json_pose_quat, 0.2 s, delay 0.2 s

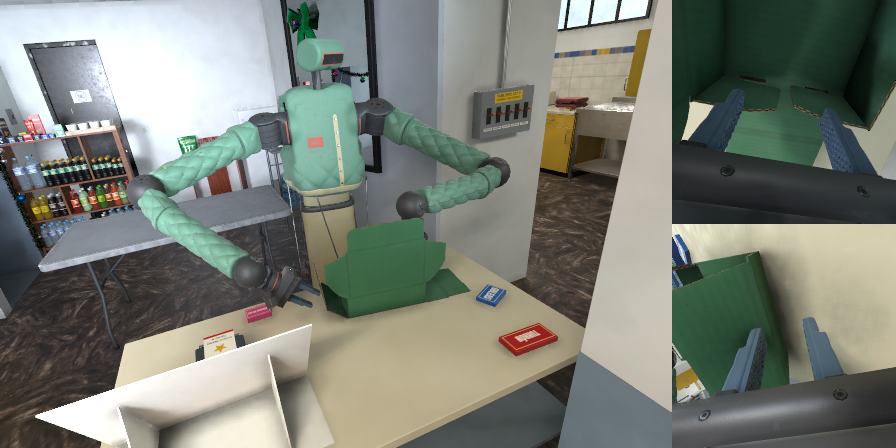R 737 -160 52, -3 79 -61, 2 -61 -79, 36. L 711 167 84, 0 1 -100, -100 0 0, 72. Base. Camera 1653 -169 676, -91 10 -39, 15 98 -10
{"right": {"position": [0.737, -0.160, 0.052], "rotation": [0.441, -0.897, -0.018, 0.010], "gripper": 0.036}, "left": {"position": [0.711, 0.167, 0.084], "rotation": [0.004, -0.707, 0.707, 0.001], "gripper": 0.072}, "base": [0.000, 0.000, 0.000]}

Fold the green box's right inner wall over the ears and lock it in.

{"right": {"position": [0.736, -0.123, 0.068], "rotation": [0.475, -0.880, -0.018, 0.012], "gripper": 0.047}, "left": {"position": [0.711, 0.167, 0.070], "rotation": [-0.002, -0.706, 0.708, 0.005], "gripper": 0.074}}
